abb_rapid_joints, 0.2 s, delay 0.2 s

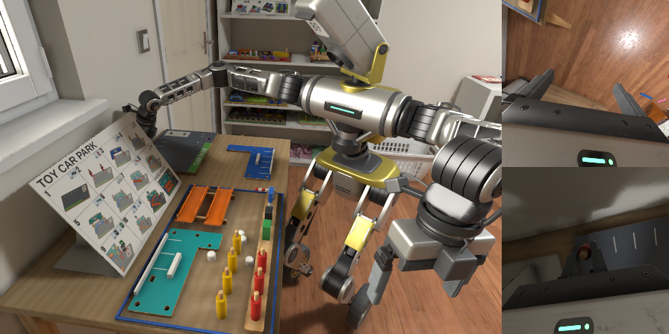R joints 109 80 -122 73 -101 63 53, 441 -638 81, 22 -31 -93, -83 -56 -1, 21. L joints 108 46 -96 66 99 -102 69, 532 347 240, 0 0 -100, -75 66 0, 110. Torso joints 286. Base. Camera 901 355 613, -64 -57 -51, -67 74 2
T_ROB_R: MoveAbsJ [108.6,79.7,-121.9,72.8,-100.5,63.4,53.0], vmax, fine, tool0;
T_ROB_R: g_MoveTo 20.7;
T_ROB_L: MoveAbsJ [108.2,46.4,-95.7,65.7,98.6,-101.8,68.6], vmax, fine, tool0;
T_ROB_L: g_MoveTo 110.0;
Set_torso [286.0];
Set_base [0.0,0.0,0.0];

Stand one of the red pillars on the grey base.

T_ROB_R: MoveAbsJ [107.6,79.0,-122.0,71.9,-100.1,61.9,53.3], vmax, fine, tool0;
T_ROB_R: g_MoveTo 0.0;
